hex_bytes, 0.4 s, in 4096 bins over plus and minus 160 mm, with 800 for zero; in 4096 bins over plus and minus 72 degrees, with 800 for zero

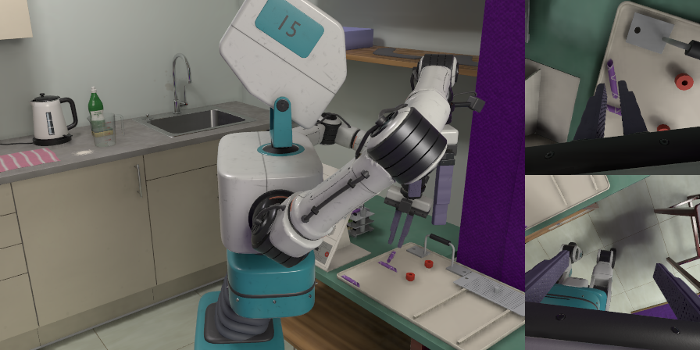R 312 415 968, 0 100 0, 6 0 -100, 128. L 393 756 1477, -18 98 10, 86 20 -47, 19. Base. Camera 821, -1 34 94, 100 2 0

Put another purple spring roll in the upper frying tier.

8008008008008008000008018029068007FD7F2DAE800800800
